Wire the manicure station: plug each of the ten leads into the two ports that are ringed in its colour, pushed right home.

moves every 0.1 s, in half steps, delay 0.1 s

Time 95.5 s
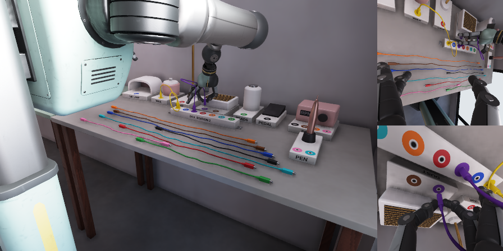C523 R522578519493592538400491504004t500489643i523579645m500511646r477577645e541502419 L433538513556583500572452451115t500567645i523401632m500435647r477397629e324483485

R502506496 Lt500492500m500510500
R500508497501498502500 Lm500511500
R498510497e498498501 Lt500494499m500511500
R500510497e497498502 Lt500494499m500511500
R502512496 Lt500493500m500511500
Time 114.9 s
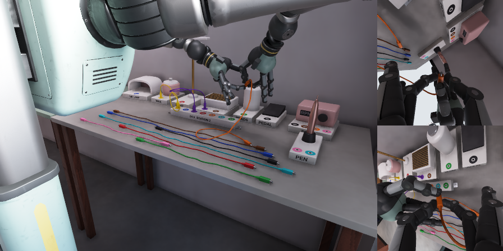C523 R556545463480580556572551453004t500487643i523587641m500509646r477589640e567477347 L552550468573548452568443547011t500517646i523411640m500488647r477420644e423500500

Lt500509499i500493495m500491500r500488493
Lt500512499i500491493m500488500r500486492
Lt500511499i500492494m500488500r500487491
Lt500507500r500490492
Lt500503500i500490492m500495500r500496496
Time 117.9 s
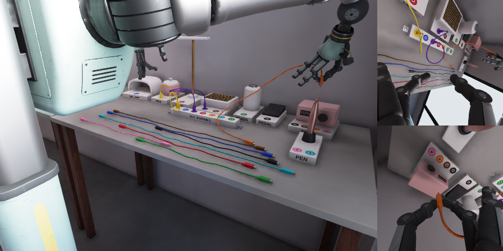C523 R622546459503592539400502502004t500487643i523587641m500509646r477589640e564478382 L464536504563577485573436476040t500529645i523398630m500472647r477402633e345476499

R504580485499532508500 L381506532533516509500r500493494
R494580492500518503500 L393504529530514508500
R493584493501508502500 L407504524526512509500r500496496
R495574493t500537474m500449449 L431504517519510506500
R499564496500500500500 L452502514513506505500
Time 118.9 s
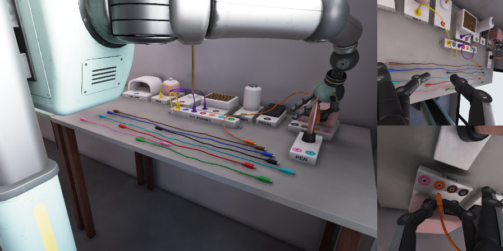C523 R623577457505593537402497519004t500487643i523587641m500509646r477589640e566495379 L433538513555583500572452450040t500529645i523398630m500472647r477401632e324483485

R499500498
hold
Lr500496496
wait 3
Lr500496496
R498498497 L500500497
hold
hold
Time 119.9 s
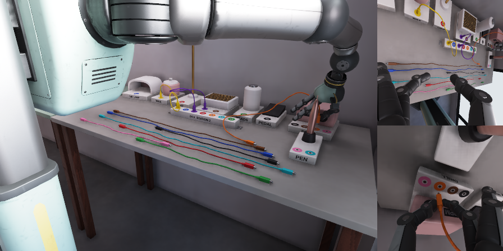C523 R623577456505593537402498519004t500487643i523587641m500509646r477589640e566495379 L433538513555583500572452450040t500529645i523398630m500472647r477402633e324483485

Lr500496496
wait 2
R497504495501498504500
R496510491501496509500 Lr500494494
R496510491501496509500 L499498498
R495506493501498509500 Lr500496496
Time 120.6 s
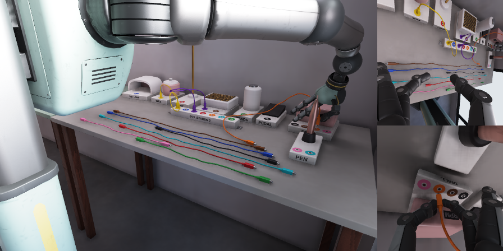C523 R623579455499592538402493517004t500487643i523587641m500509646r477589640e565496382 L433538513555583500572452450040t500529645i523398630m500472647r477401633e324483485

R495506493 Lr500496496
R495508496
R498510497 Lr500496496
R498510497
R496512498
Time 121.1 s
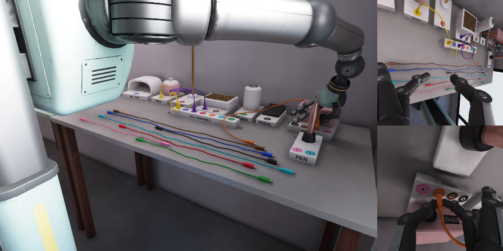C523 R623581455497592538402490516004t500487643i523587641m500509646r477589640e564498385 L433538513555583500572452450040t500529645i523398630m500472647r477402633e324483485

R495516496
R497522495 Lr500496496
R498526494
R498526494t500536476m500448448
R498526494t500537474m500448450
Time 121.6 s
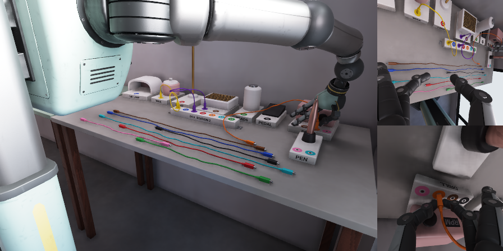C523 R622584455497592539402490516004t500488643i523587641m500510646r477589640e564499385 L433538513555583500572452450040t500529645i523398630m500472647r477402633e324483485

Lr500494494
hold
Lr500496496
Lr500496496
R498516494
R499508496 Lr500496496
R498498497
R498496497
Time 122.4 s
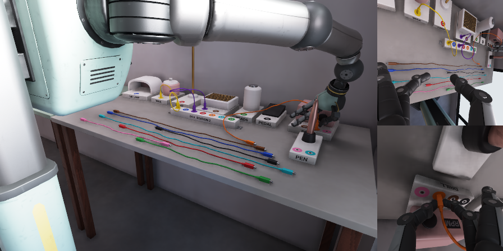C523 R622584455497592539402490516004t500488643i523587641m500510646r477589640e563499386 L433538513555583500572452450040t500529645i523398630m500472647r477402633e325483485

R498496497
Lr500496496
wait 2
Rt500529482m500456465
Rt500511496m500482492 Lr500494494
Rt500499500m500499500
R499496498m500499500 Lr500496496
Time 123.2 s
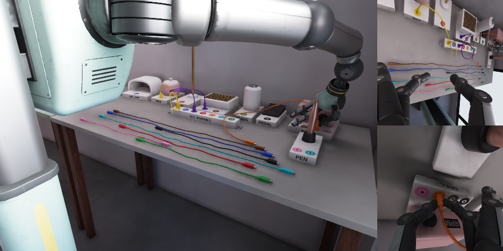C523 R622583455497592538402490516005t500488643i523587641m500510647r477589640e564499385 L433538513555583500572452450040t500529645i523398630m500472647r477402633e324483485

Rt500499499m500499499 Lr500496496
Rm500499499
R498498497t500498500m500501499 Lr500496496
Rt500492501i500505497m500507499r500505497
Rt500489502i500508494m500511499r500507495
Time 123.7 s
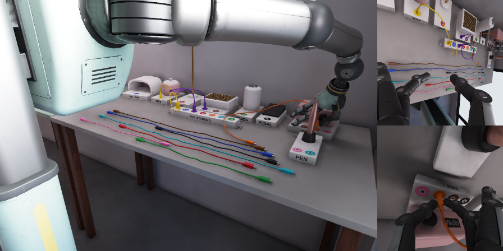C523 R622583455497592538402490516010t500486643i523587641m500514647r477589640e563499386 L433538513555583500572452450040t500529645i523398630m500472647r477402633e324483485

Ri500511492m500509499r500505496
Rt500495501i500511492m500504500r500509492 Lr500496496
Ri500508493r500509493
Rt500501500i500505496
Rt500501500i500504496 Lr500494494
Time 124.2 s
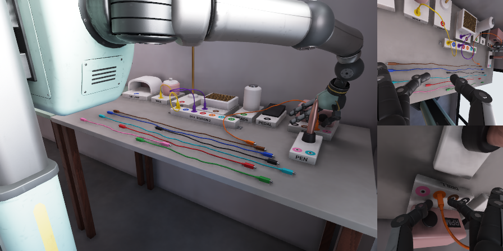C523 R623583455497592538402490516029t500476645i523599632m500523646r477598633e563499386 L433538513555583500572452450040t500529645i523398630m500472647r477402633e324483485

R496496498i500504496
R498482497i500504496r500501499 Lr500496496
R499462496i500503498 Lr500496496
R499438496
R502420496i500503497e503454500 Lr500496496
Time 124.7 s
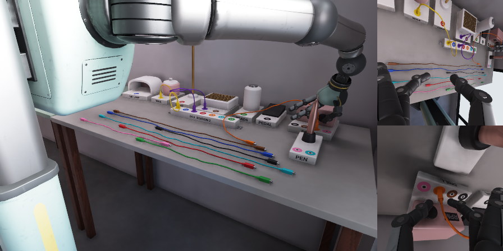C523 R623576455497592538402490516028t500477645i523601631m500522646r477602629e564495384 L433538513555583500572452450040t500529645i523398630m500472647r477402633e324483485

R504406495e500448507
R504396495
R497390495e491440511
R487394495500498500500e494434492 Lr500496496
R463424489498494497500e505446455
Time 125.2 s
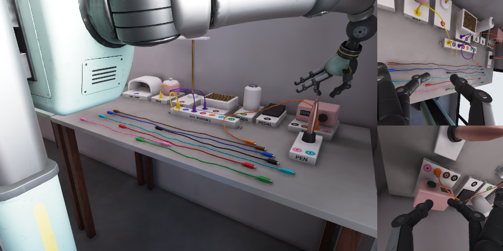C523 R623548454497592539402491516028t500477645i523603629m500522646r477603629e564478382 L433538513555583500572452450040t500529645i523398630m500472647r477402633e324483485

R441454483495488496500
R427480480494482495500
R414512482490474490500 Lr500496496
R401540481486464488500t500499500
R397552479485460489500
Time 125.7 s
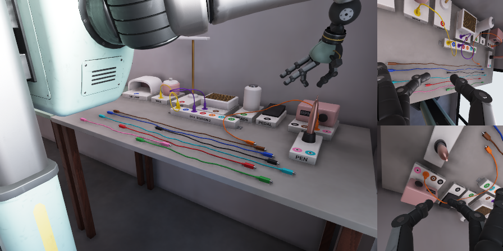C523 R603546450498595530400499496028t500477645i523603629m500522646r477603629e567475364 L433538512555583500572452450040t500529645i523398630m500472647r477402633e324484485

R396554477483458490500
R399554478484458491500 Lr500496496
R399554478484460491500e501504504
R398556476483458493500e500504514
R402558478484458494500e500508524
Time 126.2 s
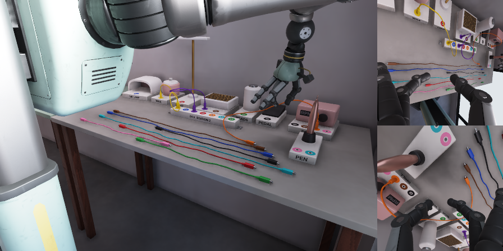C523 R579560444499599516408505462029t500476645i523603629m500522646r477603629e568477361 L433538513555583500572452450040t500529645i523398630m500472647r477403634e325483485

R410566480485460496500e498510536
R420570483484460499500e499516540 Lr500496496
R444568486487466499500e496524547
R467562491490472500500e495518542
R484552494493480500500e495516535
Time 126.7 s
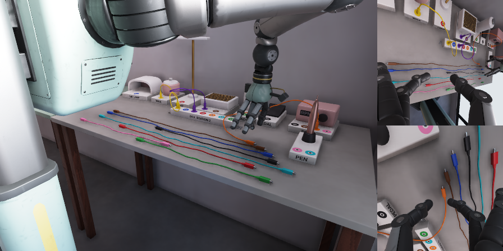C523 R559579440499600502427501432029t500476645i523603629m500522646r477603629e567481369 L433538513555583500572452450040t500529645i523398630m500472647r477403634e325483485

R495536496496488501500e497516524 Lr500496497e500492500
R499520498
R499510498
Lr500496496
hold
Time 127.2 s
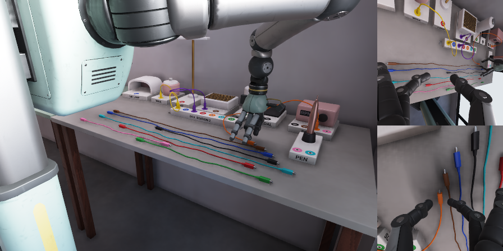C523 R557586440499600499433498426029t500476645i523603629m500522646r477603629e567484374 L433538513555583500572452450040t500529645i523398630m500472647r477401632e324482485

Lr500496497
Lr500498498
Lr500496496
Lr500498498
hold
hold
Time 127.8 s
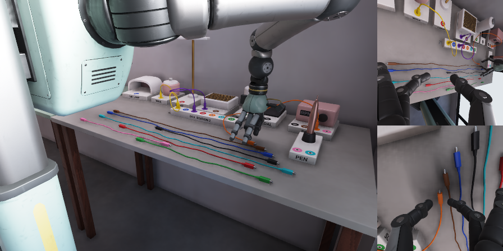C523 R558586440499600499432499426029t500476645i523603629m500522646r477603629e567484374 L433538513555583500572452450040t500529645i523398630m500472647r477397629e324482485

R502498499
R502500499
hold
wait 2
R499506498t500502500m500498500
R498514497t500504500m500496500
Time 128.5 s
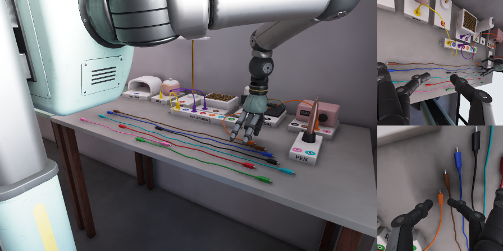C523 R558586440499600499432499426029t500476645i523603629m500522646r477603629e567484374 L433538513555583500572452450040t500529645i523398630m500472647r477397629e324482485

R499516496500498500500t500504500
R499516496t500504500m500496500
R499518498t500504499i500499501m500494498r500499501
R499518498t500514495i500495504m500479491r500495504
R499514498t500501501i500500501m500499501r500501500
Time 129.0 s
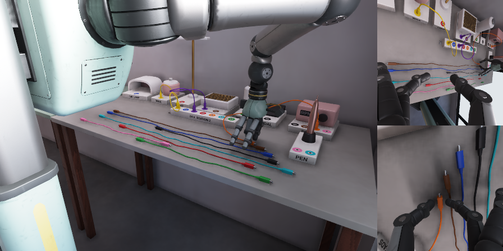C523 R558591440499600499433498426019t500481644i523603629m500517646r477603629e567486375 L433538513555583500572452450040t500529645i523398630m500472647r477397629e324482485

R500508497t500507498i500498502m500491497r500498501
R500504497t500496502i500503498m500509504r500503498
Rt500496502m500508503
Rt500495502m500509503
Rt500494502m500503501
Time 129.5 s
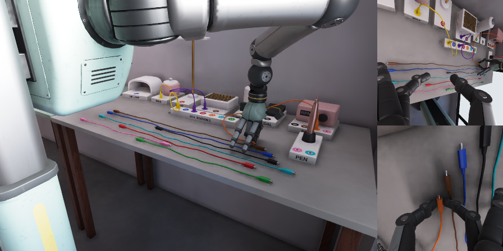C523 R558593440499600499433499426012t500485644i523602629m500515646r477603629e567487375 L433538513555583500572452450040t500529645i523398630m500472647r477397629e324482485

Rt500494502
Rt500498502m500499501
Rt500502501m500495500
Rt500503501
Rt500504500m500494499
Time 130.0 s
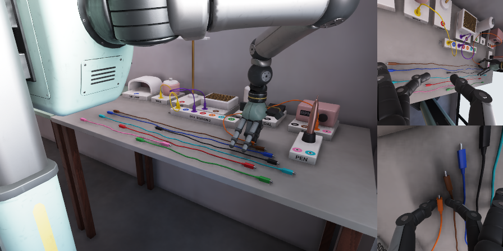C523 R558593440499600499433499426012t500485645i523603629m500515647r477603629e567487375 L433538513555583500572452450040t500529645i523398630m500472647r477397629e324482485

Rt500504500m500495500
Rt500501500m500497499
Rt500504498i500498502m500492496r500498502
Rt500507497i500494505m500488495r500494505
Rt500508497i500493506m500488495r500494505
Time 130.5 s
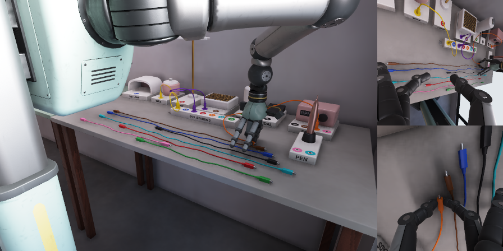C523 R558593440499600499433499426008t500486645i523602630m500512646r477602630e567487375 L433538513555583500572452450040t500529645i523398630m500472647r477397629e324482485

Ri500493505r500494505
Rt500508497i500494505r500494505
Ri500493505r500494505
Ri500493504r500493505
R497502495 L502498496
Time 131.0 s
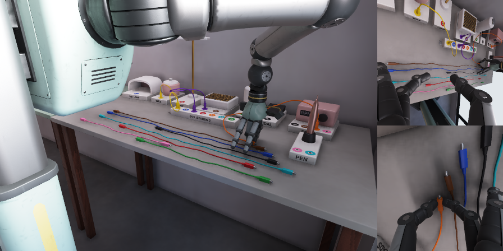C523 R558593440499600499433499426007t500487644i523593637m500511646r477594637e567487375 L433538513555583500572452450040t500529645i523398630m500472647r477397629e324482485

R497488495i500494504 L514496492
R498472497i500493504r500497502 L532492487
R498450504505494507500 L552486480
R498436511513484515500 L568484475
R496422522520476525500t500508497i500497501 L586482466
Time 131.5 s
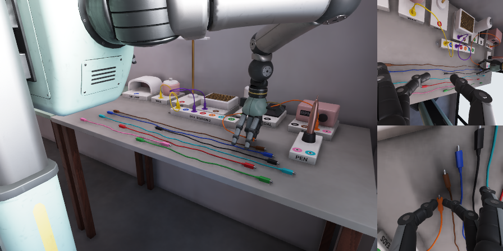C523 R557587440497600500434499425007t500487644i523582643m500511646r477588641e567485373 L440536511555583500572452450040t500529645i523398630m500472647r477397629e329479489

R491412533526470530500 L602478460
R489408544532468531500i500497501e501480467 L612476461e600446545
R488410550536468531500e499484478 L610476462
R485412552538468530500 L607474461
R484416550540470528500 L606476460
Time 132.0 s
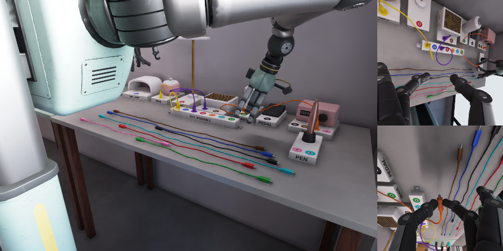C523 R555564451469593521457506410007t500487644i523578645m500511646r477587641e568480362 L467531502555584500572453450040t500529645i523398630m500472647r477397629e353466500

R483414553543472526500 L607476461
R483418553542474525500 L607476461
R477418558546474524500 L609476460e615470497
R470426558547476521500 L607476461e611470488
R465446551540482518500 L605478461
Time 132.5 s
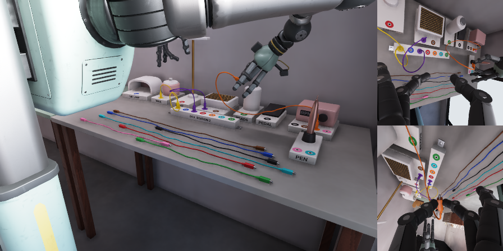C523 R549541466441570541477534409007t500487644i523578645m500511646r477587641e568480361 L497525492555584500573453450040t500529645i523398630m500472647r477397629e384457503

R461466545533486516500 L603482459
R464486532525492512500 L587492464
R469496522517496507500 L569500469
R476498512510498503500 L549506476
R485498506 L529508482
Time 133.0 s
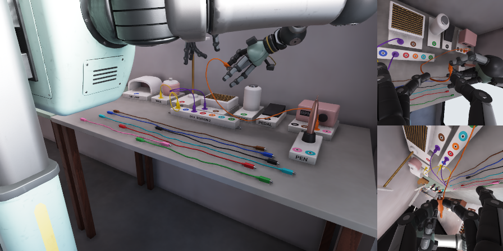C523 R540533477428548550482557420007t500487644i523578645m500511646r477587641e569487363 L524522482555584500573453450040t500529645i523398630m500472647r477397629e413454496

L515508490
L507504493
L500502497
L499500498
hold
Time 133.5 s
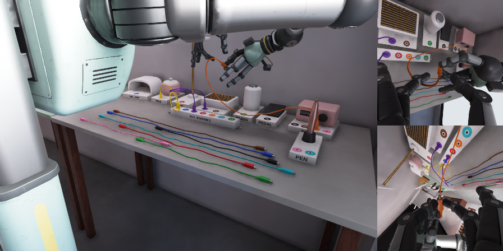C523 R539533478428548550482557420007t500487644i523578645m500511646r477587641e569487364 L528524480555583501572453450040t500529645i523398630m500472647r477397629e416455495

hold
hold
hold
R496498501
R494498502 L493498500
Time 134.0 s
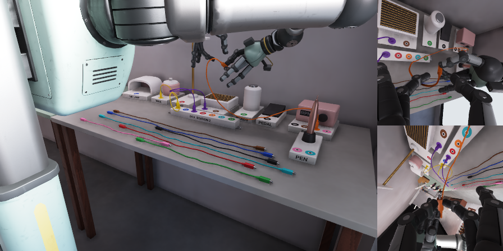C523 R539533478428548550482557420007t500487644i523578645m500511646r477587641e569487364 L528524480555583501572453450040t500529645i523398630m500472647r477397629e416455495

hold
hold
hold
hold
hold
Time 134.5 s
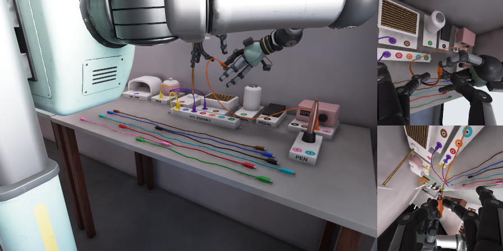C523 R539533478428548550482557420007t500487644i523578645m500511646r477587641e569488364 L528524480555583501572453450040t500529645i523398630m500472647r477397629e415455495

hold
hold
hold
hold
hold
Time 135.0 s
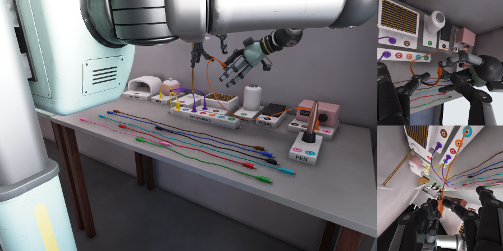C523 R539533478428548550482557420007t500487644i523578645m500511646r477587641e569488364 L528524480555583501572453450040t500529645i523398630m500472647r477397629e415455495

L502508499498500497500t500498500m500503500
L506518498497500492500t500495500m500505500
L507524500496498491500m500505500
L508522501496498491500t500495500m500505500
Rt500509496m500490496 L509524496t500495500m500505500
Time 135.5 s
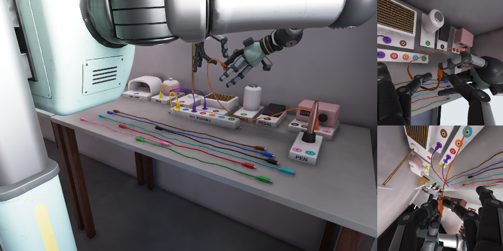C523 R539533478428548550482557420007t500487644i523578645m500511646r477587641e569488364 L530529480560580499570447452030t500525645i523398630m500477647r477397629e415460498

L510520493t500495500m500505500
L507514493t500495500m500505500
L502506496t500496500m500505500
Lt500496500m500505500
Lt500496500m500505500
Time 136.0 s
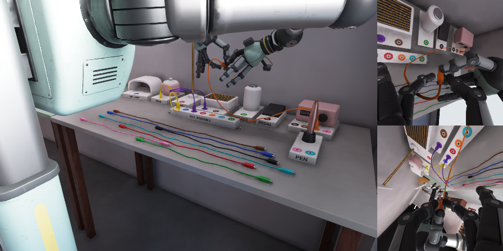C523 R539533478428548550482557420007t500487644i523578645m500512646r477587641e569488364 L532533479560580499570447452018t500519645i523398630m500484647r477397629e417462498

Lt500496500m500505500
L497498500t500496500m500506500
Lt500496500m500506500
Lt500499500m500503499
Lt500483493i500501501m500526486r500503503
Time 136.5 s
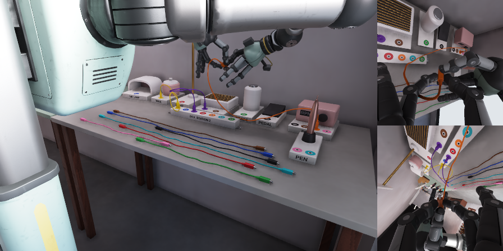C523 R539533478428548550482557420007t500487644i523578645m500512646r477587641e569488364 L532533479560580499570447452009t500515645i523398630m500489648r477397629e417462498

Lt500468481i500504503m500545465r500506505
Lt500460471i500507505m500553447r500506505
Li500507505m500553448r500506505
Li500506505r500506505
Lt500463473i500507504r500506505
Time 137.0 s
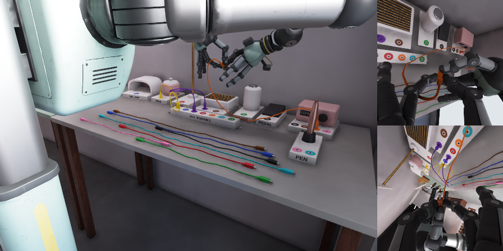C523 R539533478428548550482557420006t500487644i523578645m500512646r477587641e569487364 L532533479560580499570447452004t500512643i523405635m500490646r477403634e417462498

Rt500507497m500492497 Li500507504r500507505
Rt500502499m500497499 Li500507504
Rt500499500m500501500 Li500507504
Li500507504r500502501
Rt500499500m500501500 Li500507504r500503501
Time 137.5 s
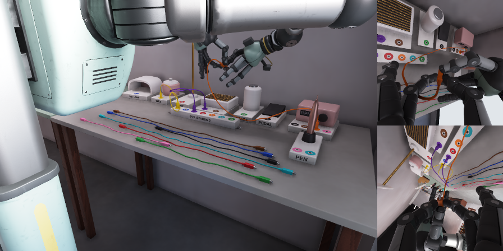C523 R539533478428548550482557420009t500486644i523578645m500513646r477587641e569487364 L532533479560580499570447452004t500512643i523416642m500490646r477411640e417462498

Rt500499500
Rt500497500m500503500 Li500504502r500504502
Rt500493500i500507497m500506500r500504497 Lr500506503
Rt500490500i500514493m500508500r500508494
Rt500493500i500514492r500512491 Lr500505502
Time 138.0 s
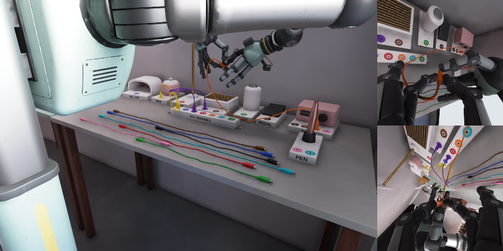C523 R539533478428548550482557420020t500480644i523584642m500518646r477590639e569488364 L532532479560580499570447452004t500511643i523422645m500490646r477419643e417462498

Ri500516489r500510492 Lr500504502
Rr500508493
Ri500509493r500505496
hold
R496496498r500502499 L496498501
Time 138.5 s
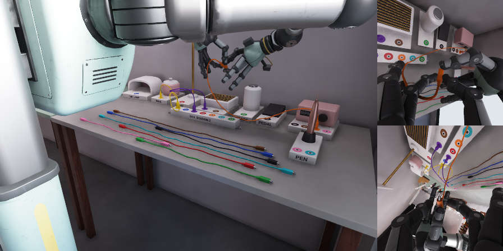C523 R539533478428548550482557420028t500477644i523601631m500522647r477602630e569488364 L532533479560580499570447452004t500511643i523422645m500490646r477422645e417462498

R504492492i500501499 L490496502
R515486487 L479492505499498498500
R530474484r500501499 L471498511491488501500
R541462481i500502498 L467510519479476505500e481510511
R549450493i500502498 L472532527467460509500
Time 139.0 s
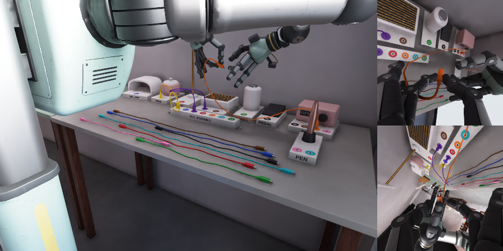C523 R544529475428548550482557420028t500476644i523601631m500522647r477601631e569486362 L528532481560580499573445459004t500511643i523422645m500490646r477422645e414462499

R550446502 L482552530458446513500
R542466483492502496500 L490562531454440515500
R531494454484504491500 L497562527456440514500
R522526431474510487500 L499564523457438515500
R515556421466512482500 L501564522458436517500
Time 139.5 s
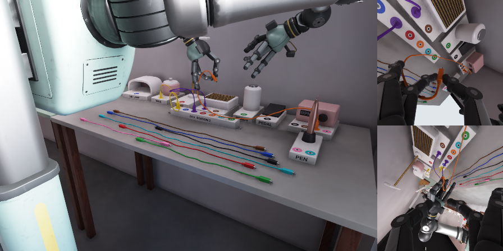C523 R557523466433557547482549415028t500476644i523601631m500522647r477601631e568477360 L525550489550586494583453530004t500511643i523422645m500490646r477422645e415476502

R513572420462514480500 L501564522460436516500
R510574424462516478500e498486472 L499566523461434518500
R509574425464518476500 L499568520464434518500
R510572424464518476500 L500566514465436517500
R510576420464520476500 L500558510470442516500
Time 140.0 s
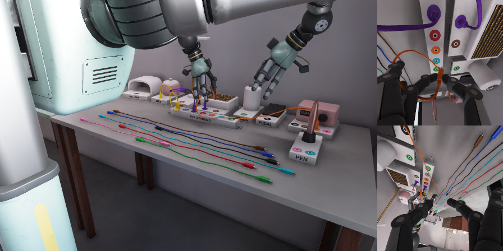C523 R561542447451580534475525406028t500476644i523601631m500522647r477601631e567475352 L525566494541591491557483580004t500511643i523422645m500490646r477422645e421487501

R509576423466522475500 L499548506476452514500
R509574425469522473500 L498534501484466509500
R508574428470522472500 L497524500489478505500
R508582431470522472500 L497514500495488503500
R506584439473522472500e502510513 L497508500
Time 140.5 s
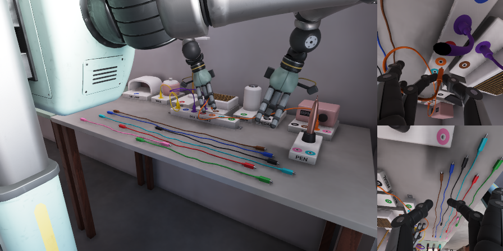C523 R565564426478596515459505409028t500476644i523601631m500522647r477601631e567478344 L526577495536593488526503597004t500511643i523422645m500490646r477422645e427496498

R503578456477520474500
R502566474482518478500
R499552488487512485500
R498538497492508489500
R497524500
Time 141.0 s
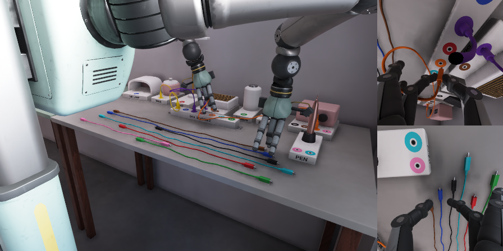C523 R567583418498600500445499416028t500476644i523601631m500522647r477601631e568481349 L526578495536593488526503597004t500511643i523422645m500490646r477422645e427497498

R496512498499502498500
R497504500
R497500500
hold
hold
R496506498t500502500i500502498m500497500 L497504500491502501500
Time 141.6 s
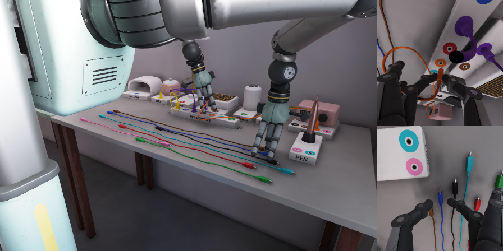C523 R567586418499600499444499417028t500476644i523601631m500522647r477601631e568483352 L526578495536593488526502597004t500511643i523422645m500490646r477422645e427497498

R495514496t500504500m500495500 L498508501485504503500
R497518495 L500510500485506506500
R498518497t500504501 L500508500488506504500
R499518498t500501500i500502498m500497499r500501499 L497506500
R497516500t500504499i500500499m500492498r500499501 L496508501498500501500
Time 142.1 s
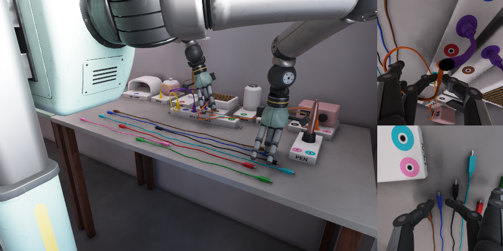C523 R566590417499600499444498417020t500480645i523600631m500517647r477601631e569484352 L526580495532592477529513595004t500511643i523422645m500490646r477422645e432498495

R496510501t500501500i500503497m500500501r500502498 L496510501
R497506500t500503499i500503497m500497499r500501499e501514504 L497512500
Rt500500501m500503501r500502498 L496514498
R498504497r500503497 L496518498
Rt500499501m500503501 L494522499
